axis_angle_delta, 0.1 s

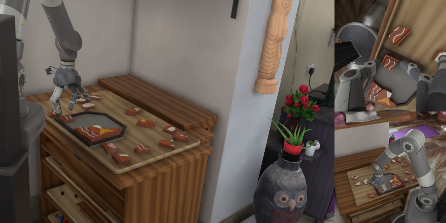R 448 -84 72, -3 4 -100, 91 -41 -4, 52, tips 0 -39 176, 30 123 159, 0 36 178, -30 124 158. Base. Camera -999 -486 706, 92 -2 -38, 3 -99 10

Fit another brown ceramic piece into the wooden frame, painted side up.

position: 0.8 1.1 0.0; rotation: 0.03 -0.05 1.00 24.0; gripper: 5.3; thumb: 0.0 -0.1 0.0; index: 0.0 0.1 -0.1; middle: 0.0 0.0 0.0; ring: 0.0 0.0 -0.1
base: 0.0 0.0 0.0
